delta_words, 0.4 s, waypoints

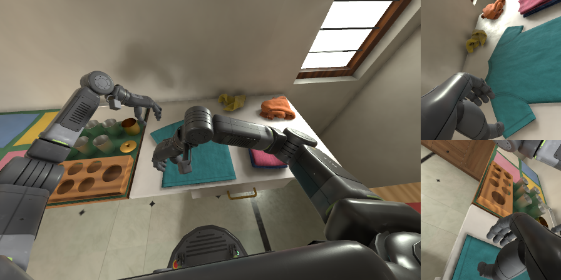R -130 433 233, 1 100 0, -100 1 6, 44, tips 15 17 124, 21 76 125, 4 76 125, -12 77 122, -27 79 109. L -259 425 465, 0 100 0, -82 0 -57, 44, tips 15 -17 124, 21 -76 125, 4 -76 125, -12 -77 122, -27 -79 109. Base. Head -8 48. Camera 1378, 1 77 64, 100 -1 0

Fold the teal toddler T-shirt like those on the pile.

R left 43 down 57 near 5 ccw 7 tipleft 1 open 1t500500500i500500499m500501500r500500500l500500500 L left 14 down 67 away 7 cw 7 close 1t500501500i500501500m500501500r500500500l500500500 B500500500
